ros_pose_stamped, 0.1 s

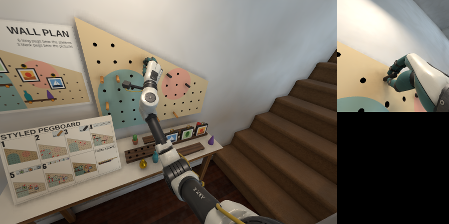R 685 -396 517, 96 -29 4, -17 -47 87, 6, tips 15 37 124, 24 58 125, 6 58 125, -10 43 56, -22 42 51. Base. Head -40 26. Camera 124 -63 647, 63 -57 -52, -64 -77 8
pose: {position: {x: 0.6847, y: -0.3958, z: 0.5170}, orientation: {x: 0.645, y: 0.257, z: 0.564, w: 0.446}}
gripper: {position: 0.0061}
thumb: {thumb_x: 0.0155, thumb_y: 0.0369, thumb_z: 0.1240}
index: {index_x: 0.0242, index_y: 0.0576, index_z: 0.1251}
middle: {middle_x: 0.0064, middle_y: 0.0583, middle_z: 0.1246}
ring: {ring_x: -0.0098, ring_y: 0.0426, ring_z: 0.0557}
little: {little_x: -0.0221, little_y: 0.0419, little_z: 0.0508}
base: {forward: 0.0000, left: 0.0000, turn_left: 0.000}
head: {pan: -0.695, tilt: 0.458}

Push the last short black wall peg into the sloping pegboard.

pose: {position: {x: 0.6974, y: -0.3994, z: 0.5168}, orientation: {x: 0.645, y: 0.258, z: 0.565, w: 0.446}}
gripper: {position: 0.0000}
thumb: {thumb_x: 0.0172, thumb_y: 0.0487, thumb_z: 0.1199}
index: {index_x: 0.0223, index_y: 0.0500, index_z: 0.1231}
middle: {middle_x: 0.0062, middle_y: 0.0526, middle_z: 0.1220}
ring: {ring_x: -0.0107, ring_y: 0.0425, ring_z: 0.0558}
little: {little_x: -0.0217, little_y: 0.0419, little_z: 0.0509}
